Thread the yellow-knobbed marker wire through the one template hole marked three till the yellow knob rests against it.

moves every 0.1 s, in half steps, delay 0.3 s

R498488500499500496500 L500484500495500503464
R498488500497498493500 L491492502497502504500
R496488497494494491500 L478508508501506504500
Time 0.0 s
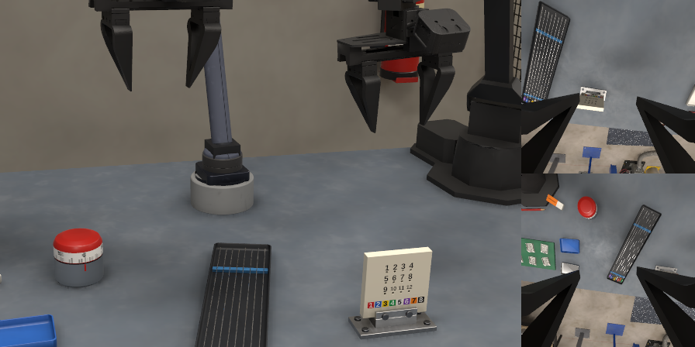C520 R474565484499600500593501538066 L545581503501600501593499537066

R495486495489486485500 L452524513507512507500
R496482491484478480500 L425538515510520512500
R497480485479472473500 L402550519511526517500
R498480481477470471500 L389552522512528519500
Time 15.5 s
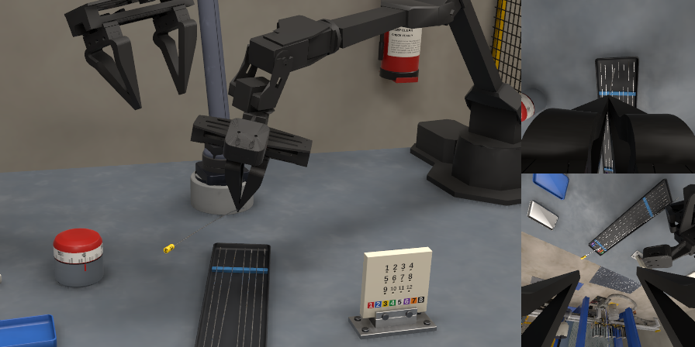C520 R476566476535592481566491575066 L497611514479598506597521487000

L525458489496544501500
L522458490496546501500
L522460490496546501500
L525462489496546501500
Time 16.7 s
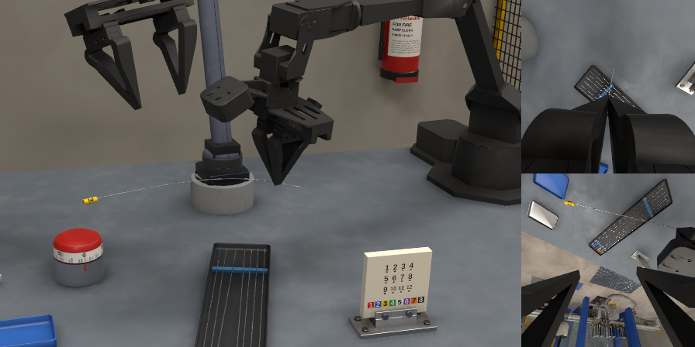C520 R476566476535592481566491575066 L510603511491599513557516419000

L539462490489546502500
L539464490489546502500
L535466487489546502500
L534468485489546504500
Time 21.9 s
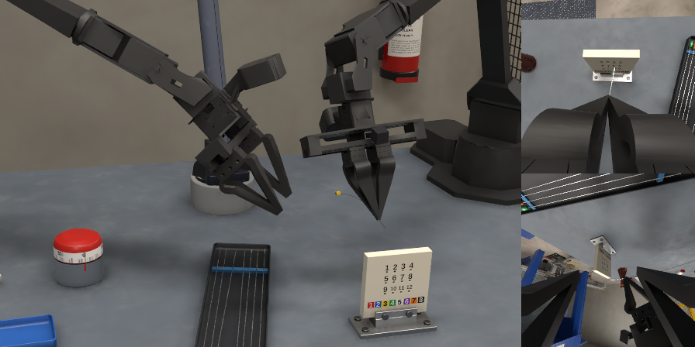C520 R510601489571568481525501597066 L540609495515593467404506473000

hold
hold
hold
hold
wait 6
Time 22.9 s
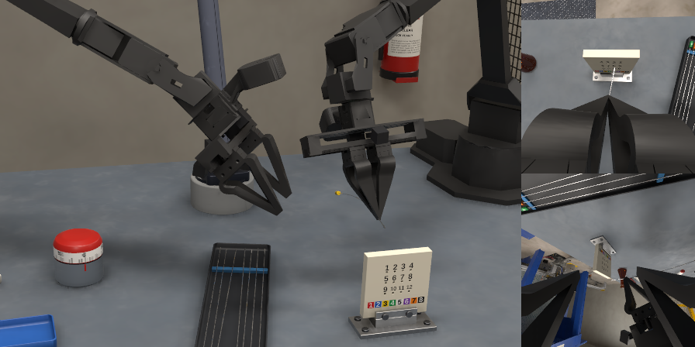C520 R510601489571568481525501597066 L540609495515593467404506473000

hold
hold
hold
hold
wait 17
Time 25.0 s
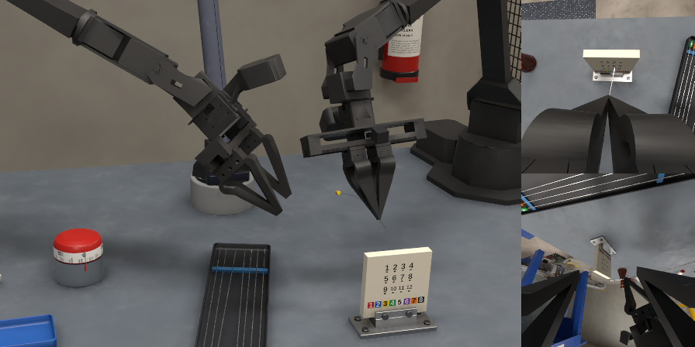C520 R510601489571568481525501597066 L540609495515593467404506473000

hold
hold
hold
hold
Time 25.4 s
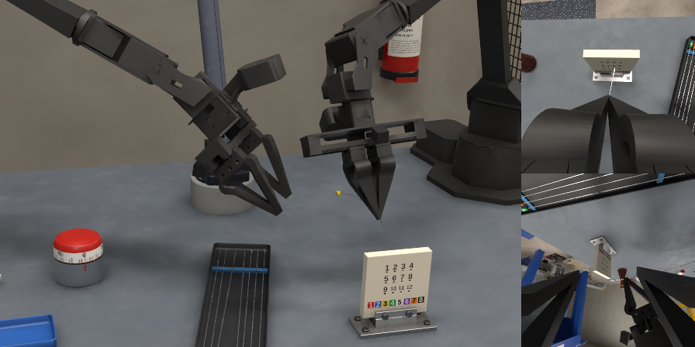C520 R510601489571568481525501597066 L540609495515593467404506473000

hold
hold
hold
hold
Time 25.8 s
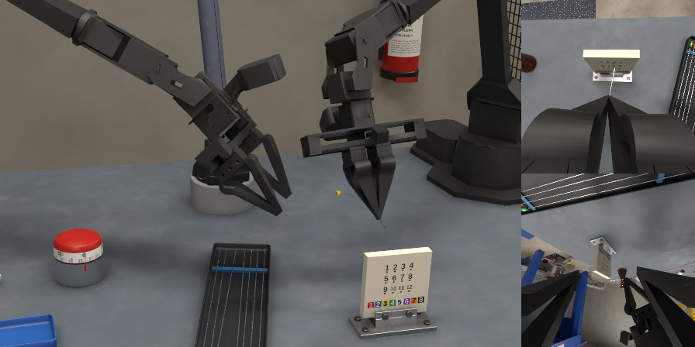C520 R510601489571568481525501597066 L540609495515593467404506473000

hold
hold
hold
hold
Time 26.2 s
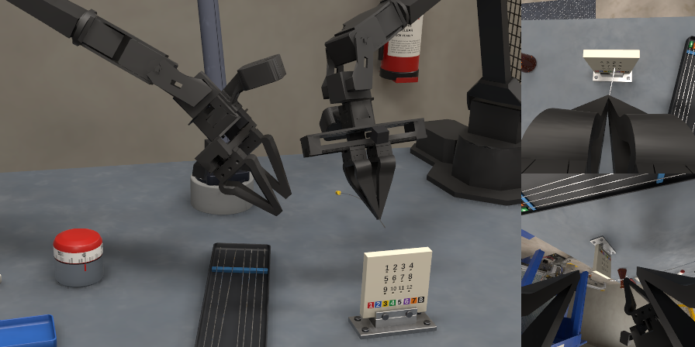C520 R510601489571568481525501597066 L540608495515593467404506473000

hold
hold
hold
hold
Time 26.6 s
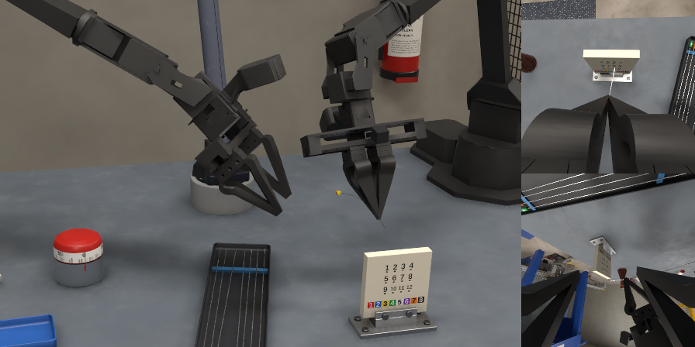C520 R510601489571568481525501597066 L540608495515593466404506473000

hold
hold
hold
hold
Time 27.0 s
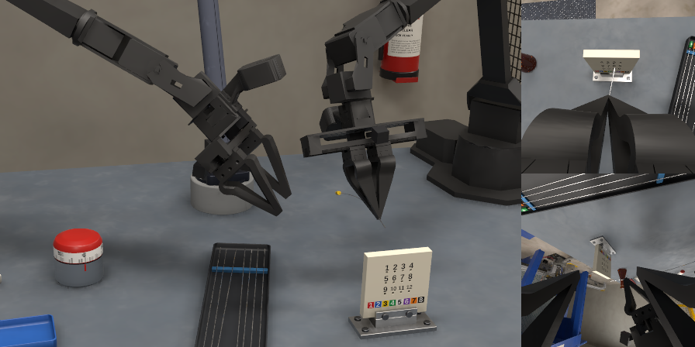C520 R510601489571568481525501597066 L540608495515593466404506473000

hold
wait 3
L497482493497494505500
L497498493499488506500
L500514492503482507500
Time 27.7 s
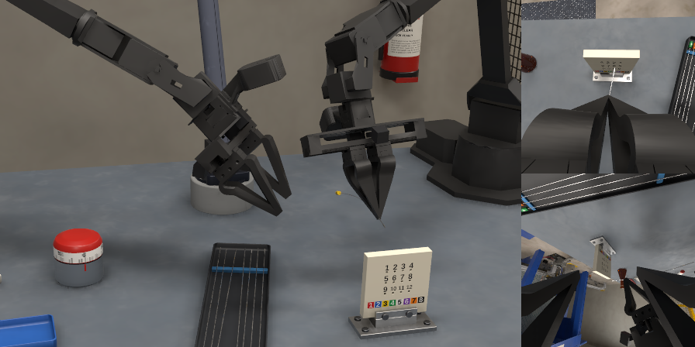C520 R510601489571568481525501597066 L540608495515593466404506473000

L502530490507478506500
L505530487507480506500
L506524483505482505500
L504510480504490503500
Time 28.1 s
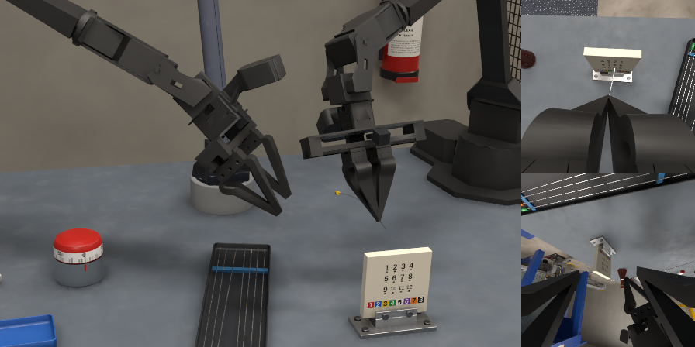C520 R510601489571568481525501597066 L540610495516593468405505468000

L502500480
L499490484
L497488487
hold
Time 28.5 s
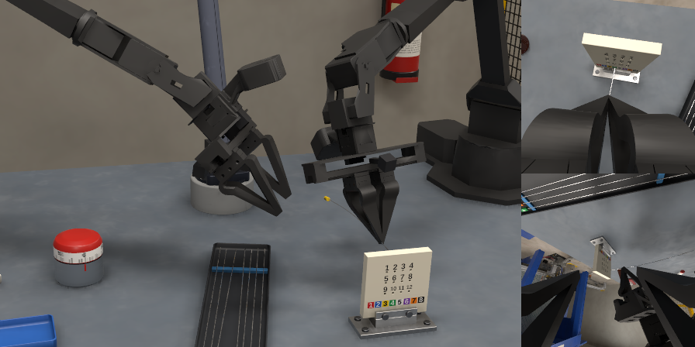C520 R510601489571568481525501597066 L541616494517595474409505459000

hold
hold
hold
hold
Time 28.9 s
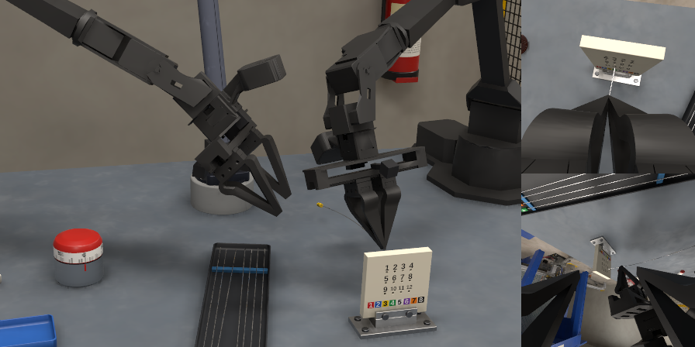C520 R510601489571568481525501597066 L541617492518595475409506459000

hold
hold
hold
hold
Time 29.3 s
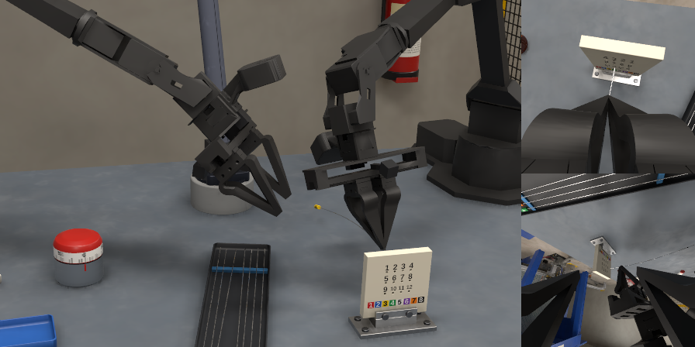C520 R510601489571568481525501597066 L541617492517595475409506459000

hold
hold
hold
hold
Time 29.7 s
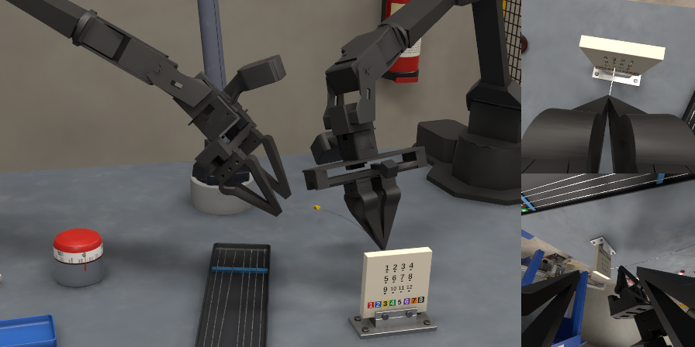C520 R510601489571568481525501597066 L541617492517595475409506459000

L500488488
L503488484
L503488484
hold
